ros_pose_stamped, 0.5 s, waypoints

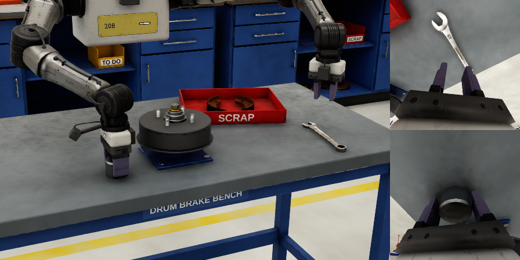R 661 -228 27, 0 0 -100, -100 0 0, 64. L 636 418 132, 1 0 -100, 75 66 1, 34. Base. Camera 2049 -641 682, -85 39 -36, 41 91 1
right_pose: {position: {x: 0.6611, y: -0.2284, z: 0.0265}, orientation: {x: 0.706, y: -0.709, z: -0.002, w: 0.000}}
right_gripper: {position: 0.0643}
left_pose: {position: {x: 0.6363, y: 0.4182, z: 0.1316}, orientation: {x: 0.411, y: 0.912, z: 0.004, w: 0.004}}
left_gripper: {position: 0.0337}
base: {forward: 0.0000, left: 0.0000, turn_left: 0.000}

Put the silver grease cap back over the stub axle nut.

right_pose: {position: {x: 0.6610, y: -0.2283, z: 0.0394}, orientation: {x: 0.706, y: -0.708, z: -0.001, w: 0.000}}
right_gripper: {position: 0.0474}
left_pose: {position: {x: 0.6360, y: 0.4184, z: 0.1316}, orientation: {x: 0.411, y: 0.912, z: 0.004, w: 0.004}}
base: {forward: 0.0000, left: 0.0003, turn_left: 0.000}
